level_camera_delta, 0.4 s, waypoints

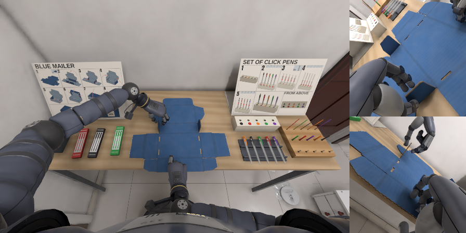R -9 679 189, -3 93 37, -8 -38 92, 29, tips 16 16 107, 16 78 107, 6 44 74, -10 40 66, -22 39 59. L -79 618 411, 1 100 5, -99 0 15, 21, tips 15 -29 124, 24 -64 125, 7 -65 125, -10 -40 65, -22 -39 59. Base. Head 0 54. Camera 671, 0 81 58, 100 0 0

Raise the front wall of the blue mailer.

R500500500500500500499t500501500m500500500r500500500l500500500 L500500480500500500524t500515500i500484500m500485500r500500501l500500501 B500500500
